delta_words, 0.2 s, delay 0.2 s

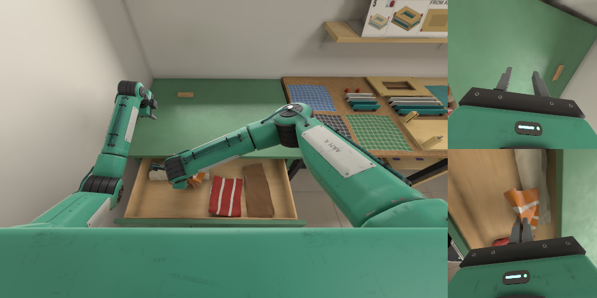R -174 680 322, -13 94 31, 2 -31 95, 4. L -344 594 631, 1 91 42, 1 -42 91, 45. Base. Head 0 55. Camera 1503, 0 82 57, 100 0 0

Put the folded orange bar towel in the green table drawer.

R down 7 near 14 open 1 L right 0 B500500500
